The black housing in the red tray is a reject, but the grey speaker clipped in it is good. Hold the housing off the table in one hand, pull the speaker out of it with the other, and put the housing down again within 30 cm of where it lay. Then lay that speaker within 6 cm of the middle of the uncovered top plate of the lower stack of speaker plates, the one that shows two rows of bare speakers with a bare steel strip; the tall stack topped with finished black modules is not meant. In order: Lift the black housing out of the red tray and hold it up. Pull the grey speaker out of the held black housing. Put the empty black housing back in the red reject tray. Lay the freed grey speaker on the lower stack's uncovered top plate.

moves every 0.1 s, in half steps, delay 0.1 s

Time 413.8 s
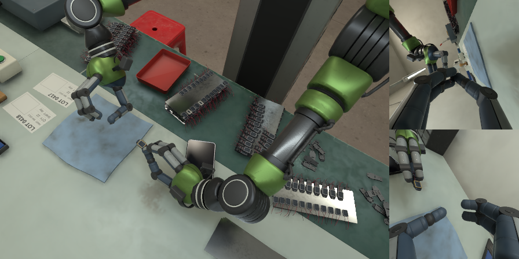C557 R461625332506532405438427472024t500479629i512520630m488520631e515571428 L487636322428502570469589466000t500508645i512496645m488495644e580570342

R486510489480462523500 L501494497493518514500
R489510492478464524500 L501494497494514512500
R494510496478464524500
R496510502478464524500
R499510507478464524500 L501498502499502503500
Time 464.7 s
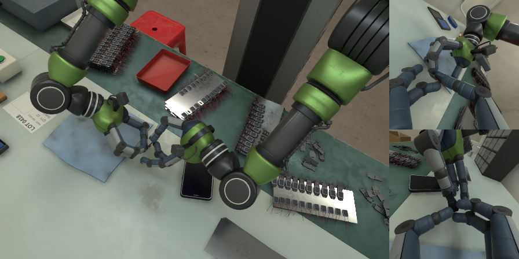C557 R483643326574538444459460418000t500490628i512513632m488503628e479560393 L487634333414535538505433574018t500487631i512434646m488471630e576563340

Rt500506497i500488493m500498499 Lt500497500
Ri500489493 Lt500500502
Rt500505498 Lt500502502
Rt500504498 Lt500503502
Rt500503499i500490494m500501500 Lt500503501
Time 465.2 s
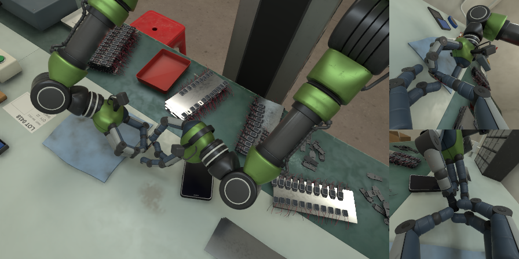C557 R483643326574538444459460418000t500490628i512513632m488501628e479560393 L487634333414535538505433574020t500489635i512434646m488472630e576563340

Lt500502499
Lt500499497
Rt500502499i500493496m500502501 Lt500497495
Lt500494494
Rt500503499i500492496m500501501 L499498503t500492494
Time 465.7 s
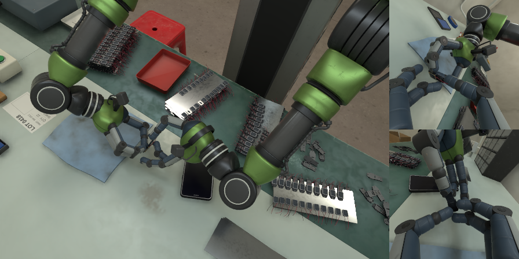C557 R483643326574538444459460418001t500490629i512512632m488503628e479560393 L487634333414535538505433574021t500492634i512434646m488472630e576563340

Rt500501500i500493496m500501501 Lt500491496
Lt500491497
L497498504t500493499
Rt500503498i500495497 Lt500495499
Lt500497498
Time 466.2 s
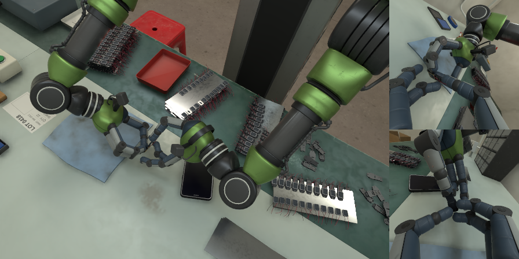C557 R483643326574538444459460418001t500490629i512512632m488504629e479559392 L487633333414535538505433574018t500487635i512434646m488471630e576563340

Lt500499497
Rt500502499
Ri500494497
hold
hold
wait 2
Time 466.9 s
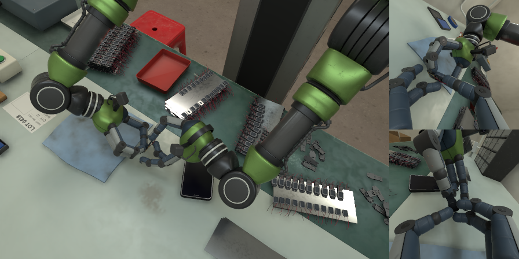C557 R483643326574538444459460418001t500490628i512513632m488504629e479560393 L486634333414535538505433574019t500489634i512434646m488471630e576563340

hold
L499498503t500498497
L497498504
hold
L498498505t500498498
L498498505
Lm500503501
hold
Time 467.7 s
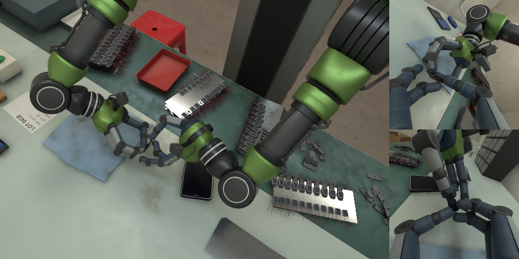C557 R483643326574538444459460418001t500490628i512513632m488504629e479560393 L486633334414535538505433574020t500490633i512434646m488472630e576563340

Lm500503500
Rt500503499i500493496m500499499 Lt500497498
Lm500504500
hold
Rt500504498i500492496m500499499
hold
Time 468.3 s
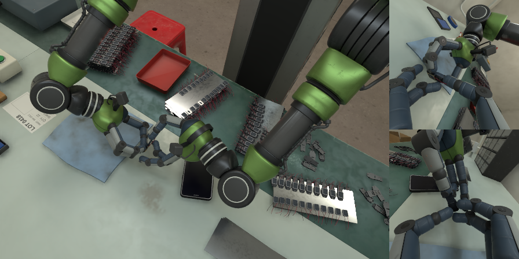C557 R483643326574538444459460418001t500490628i512512632m488503628e479560393 L486633334414535538505433574020t500490634i512434646m488472629e576563340

Rt500505497i500491495m500498499 L497496504
hold
Rt500506497i500490495
L497498504
Rt500507496i500489494m500498499 L495498504m500505500
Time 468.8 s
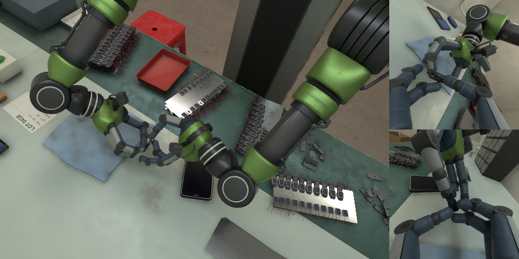C557 R483643327574538444459460418000t500490628i512513632m488502628e479560393 L486633334414535538505433574020t500490634i512434646m488471629e576563341

hold
hold
Rt500508496i500488493m500498499 L497496504
hold
Rt500509495i500487493m500498499
hold
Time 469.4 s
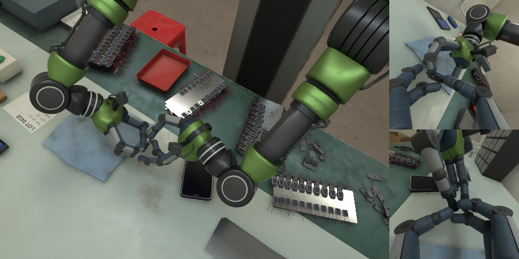C557 R483643327574538444459460418000t500490628i512513631m488500627e479560393 L485633334414535538505433574020t500490634i512434646m488471629e576563341

Rt500510494i500486492m500498498
hold
Lm500506500
L497498504
L496496506
hold
L496496506
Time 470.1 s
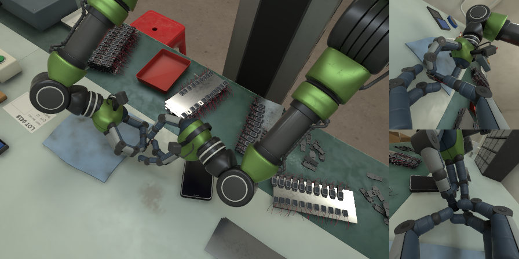C557 R483643327574538444459460418000t500490628i512513631m488500626e479560393 L485633334414535538505433574020t500490634i512434646m488472629e576563341

L495496504
hold
Rt500509496i500485491m500498499
Lm500500501
Lt500499499m500499502
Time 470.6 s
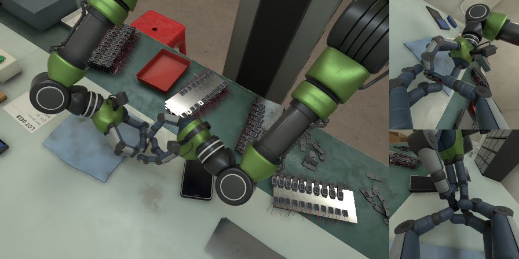C557 R483643326574537444459460418000t500491627i512514632m488500626e479559393 L485633335414535538505432574017t500488633i512434646m488474629e576563341

hold
hold
L500498500m500500501
L501498497
Ri500484490
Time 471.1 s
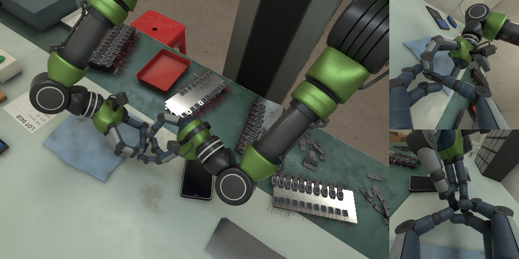C557 R483643326574538444459460418000t500491628i512514632m488500627e479559392 L485633335414535538505432573017t500488632i512434646m488474630e576563341

L503498496
L503498496
L503498496
hold
Ri500483489
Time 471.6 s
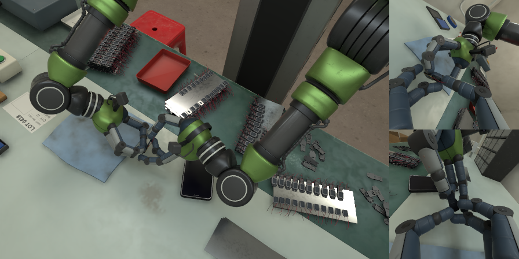C557 R483643326574538444459460418000t500491628i512514632m488500627e479559393 L485633334414534538505432573017t500488632i512434646m488474630e576563341

hold
hold
Lt500513510
Lt500524514
Lt500521512
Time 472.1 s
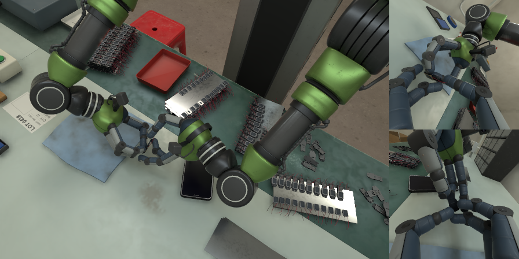C557 R483643326574538444459460418000t500491628i512514632m488500627e479560393 L485633334414534538505432573028t500499641i512434646m488474630e576563340

Lt500504502
Lt500494497
Lt500492496
Lt500495497
hold
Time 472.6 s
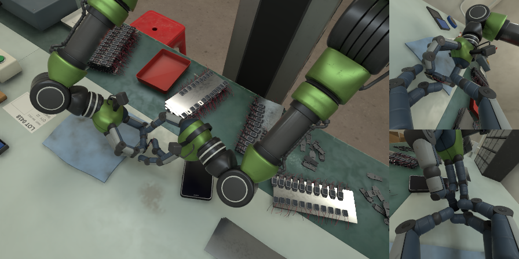C557 R483643326574538444459460418000t500491628i512514632m488500627e479560393 L485633334414534538505432573029t500500641i512434646m488474630e576563340

hold
L502498499
L504498498
Rt500508496i500483488 L503498496
L503498496
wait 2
